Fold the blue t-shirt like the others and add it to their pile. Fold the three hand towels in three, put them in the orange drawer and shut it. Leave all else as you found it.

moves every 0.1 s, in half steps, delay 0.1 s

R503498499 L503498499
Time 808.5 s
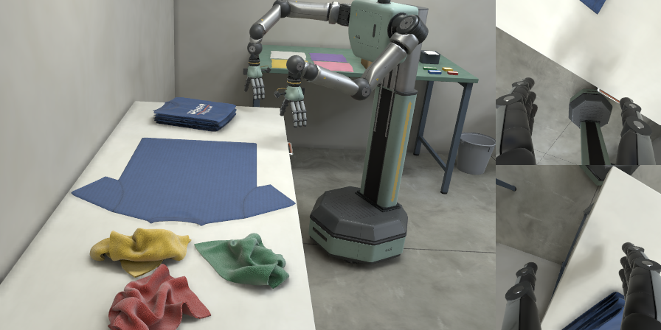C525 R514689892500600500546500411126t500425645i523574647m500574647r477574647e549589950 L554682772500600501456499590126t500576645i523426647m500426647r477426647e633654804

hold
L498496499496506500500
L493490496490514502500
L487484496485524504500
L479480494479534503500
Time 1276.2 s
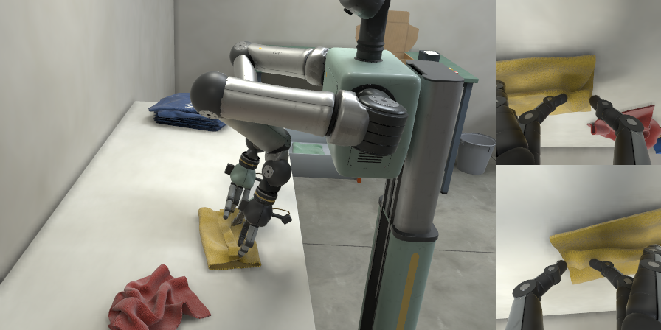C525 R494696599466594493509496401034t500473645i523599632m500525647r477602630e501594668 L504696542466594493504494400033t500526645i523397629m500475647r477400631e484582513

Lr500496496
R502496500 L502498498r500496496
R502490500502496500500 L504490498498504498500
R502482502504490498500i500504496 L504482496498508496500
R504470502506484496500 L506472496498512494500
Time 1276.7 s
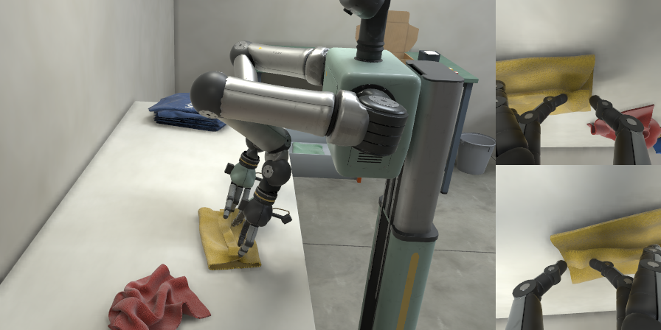C525 R494696599467594493510496401034t500473645i523598633m500525647r477602630e501593668 L504695542467594493503494400033t500526645i523397629m500476647r477401632e484581512

R504464504508478494500 L506466496496516492500
R502468502510474494500 L504468496496518492500
R500476500510474494500i500504496 L502476498496520490500
R498484498510472492500 L498486498496524490500
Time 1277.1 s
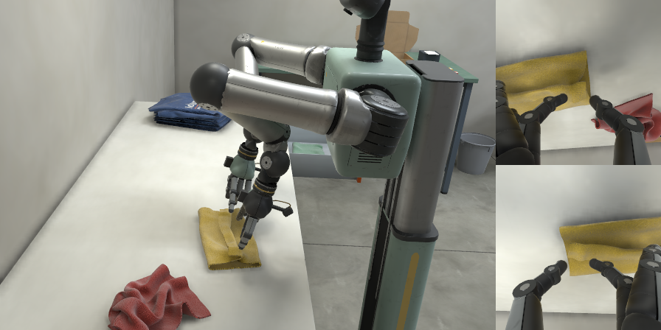C525 R494689600471595493526501403034t500473645i523598633m500525647r477602630e502587670 L505689542471596494491491401033t500526645i523397629m500476647r477401632e485575506

R494490496508468492500 L494490500498526490500
R490494494508466492500 L490492500498528488500
R486492492508466492500i500504496e496484492 L486494500498528488500
R482492488508468492500i500506494e492482488 L484496500498526488500
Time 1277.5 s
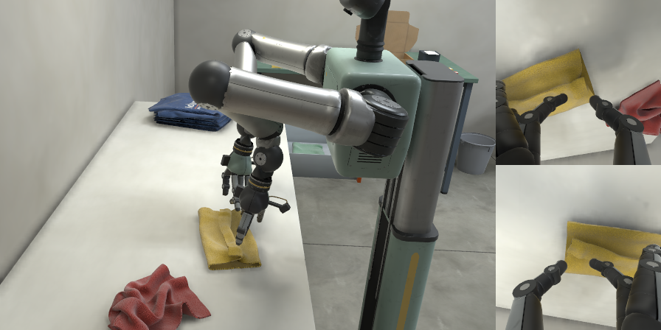C525 R493687600478597494548505412034t500473645i523598633m500525647r477602630e503584670 L504687542478597497471490405033t500526645i523397629m500476647r477401632e485572497

R480494488508468492500e490486484 L482496500498528490500
R478496488508466492500 L480496502498528490500
R478496488508466490500i500504496 L478496502498528488500
R478496488508468490500 L478496504498528488500
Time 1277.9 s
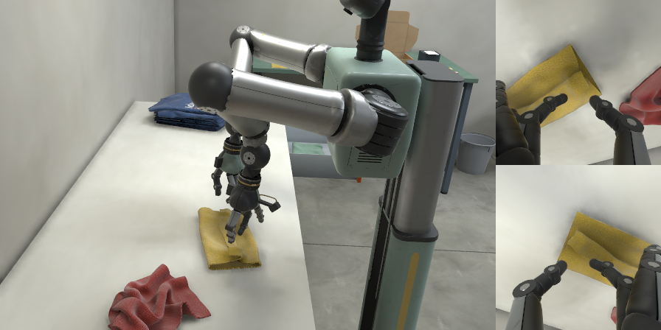C525 R488686598487599495571506430034t500473645i523599632m500525647r477602630e500581665 L499686543487599499449492414033t500526645i523397629m500476647r477401632e486571488

R480496488508468492500 L480498502498528490500e504492486
R482498488506468492500 L482498502500526490500
R484498490504468492500 L482498502500526490500
R484500490502466490500i500504496 L484500502502528490500
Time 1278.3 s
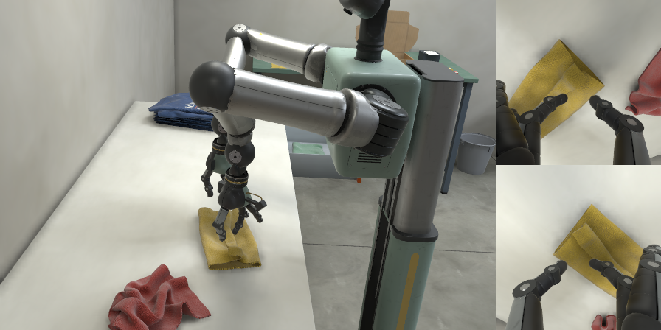C525 R483686596494600498585504447034t500473645i523598633m500525647r477602630e497579661 L495686544494600499434495425033t500526645i523397629m500476647r477401632e487570486

R486500490500466490500 L484502504504528490500
R486502490500466490500 L484504502504528490500
R486504490500466490500e488494472 L484504502504528490500
R488506488500468490500i500504496 L484506502504528490500
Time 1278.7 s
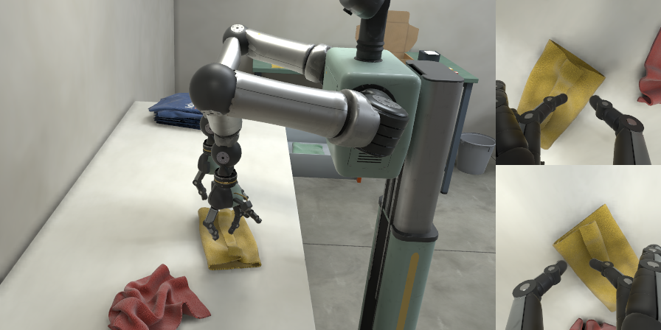C525 R480687594502600498595498470034t500473645i523598633m500525647r477602630e495579657 L491686544502600502420502441033t500526645i523397629m500476647r477401632e487570483

R488506488500468490500 L484506504504528490500
R488508486500466488500 L484508504504528490500
R488508488500466490500 L484508504504526490500
R490510488500468490500i500504496 L486510504504526490500e496504512
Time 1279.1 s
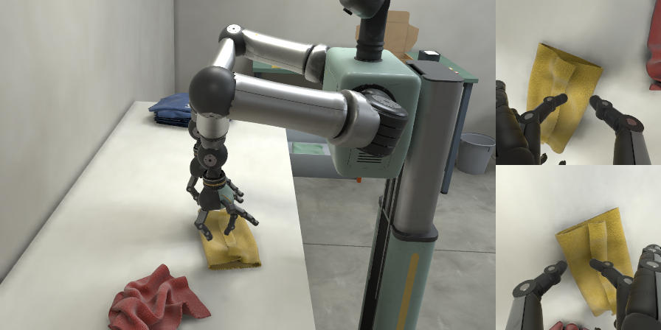C525 R477688591511599500599489495034t500473645i523598633m500525647r477602630e492579650 L487688546510599503409511459033t500526645i523397629m500476647r477401632e487572483

R492510488500470490500i500506494 L488510504504526492500e496504516
R494508490500478494500 L490508502504520494500e496506512
R496504494500484496500 L494504502502512496500e496506510
Ri500504496 L498500502502506498500
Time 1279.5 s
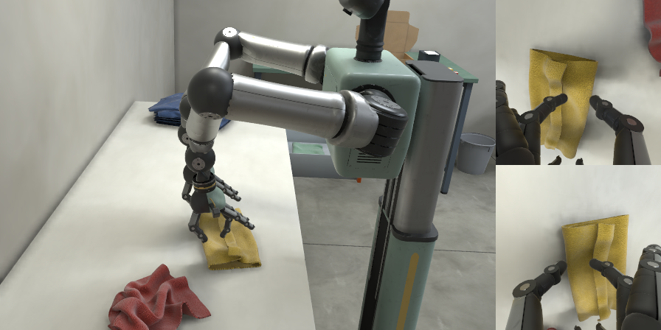C525 R475691589517598503597483517034t500473645i523599633m500525647r477602630e490579643 L484690546517598504404518477033t500526645i523397629m500476647r477401632e486573485

hold
L502500500
hold
hold
Ri500504496
